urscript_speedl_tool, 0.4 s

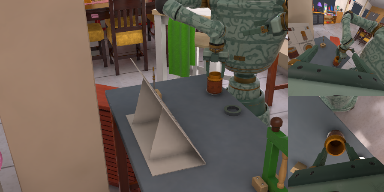R 298 651 1453, 0 100 0, 95 1 -32, 57. L 399 388 1287, -77 31 56, 58 -4 81, 110. Base. Camera 751, -3 46 89, 100 6 0

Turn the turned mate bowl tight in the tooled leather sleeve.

speedl(in_tool([0.003, -0.008, -0.002, 0.00, 0.01, 2.23]), a=5) # right
rq_move(152) # right
speedl(in_tool([0.000, 0.000, 0.000, 0.00, 0.00, 0.00]), a=5) # left
rq_move(0) # left
set_base([0.000, 0.000, 0.000])
